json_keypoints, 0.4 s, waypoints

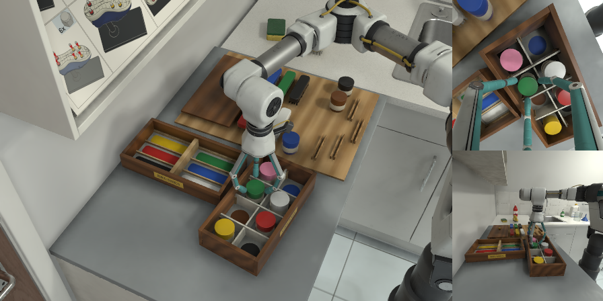R 464 -107 68, 0 0 -100, -25 97 0, 53, tips 0 -33 200, 28 17 199, -28 16 199. Base. Camera 301 682 1087, 20 -64 -74, -96 -29 0
{"arm": {"points": [463.7, -106.8, 187.8, 472.8, -141.9, 67.8, 454.5, -71.3, 67.9], "thumb": [0.0, -32.9, 199.6], "index": [28.4, 17.0, 199.5], "middle": [-28.3, 16.3, 199.2]}, "base": [0.0, 0.0, 0.000]}

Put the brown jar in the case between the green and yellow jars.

{"arm": {"points": [443.5, -159.8, 221.3, 453.1, -197.7, 101.3, 433.4, -121.6, 101.4], "thumb": [0.0, -35.9, 199.6], "index": [31.0, 17.9, 199.1], "middle": [-31.3, 18.3, 199.2]}, "base": [0.1, -0.2, 0.000]}
